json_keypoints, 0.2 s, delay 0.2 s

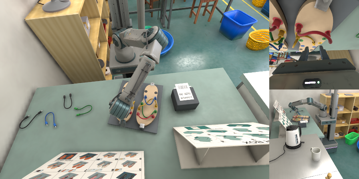R 502 -25 874, -63 -6 -77, 10 -99 -1, 38. Camera 884 64 1516, -57 -2 -82, 8 99 -8
{"arm": {"points": [578.6, -17.7, 966.0, 499.5, 3.9, 873.8, 505.4, -53.3, 873.3]}}

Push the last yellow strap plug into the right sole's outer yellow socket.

{"arm": {"points": [581.2, -17.5, 960.6, 498.8, 4.2, 871.4, 504.5, -53.1, 870.7]}}
